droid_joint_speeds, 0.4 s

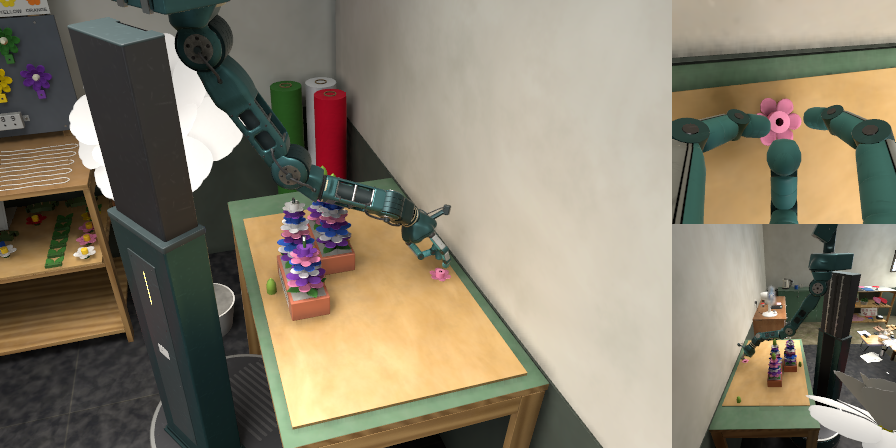R joints 50 24 50 46 -42 70, 454 -405 808, 19 -49 -85, -93 -37 0, 32, tips 0 -22 145, 25 15 153, 19 -11 99. Torso joints 772. Base. Camera -621 -1025 1731, 61 57 -55, 67 -74 -1

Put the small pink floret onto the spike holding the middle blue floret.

[0.01, 0.22, -0.70, 0.47, 0.30, -0.61, 0.79, 0.000, 0.000, 0.000, 0.000, 0.000, 0.000, 0.000, 0.000, 0.000, 0.000, 0.000, 0.000, 0.000]
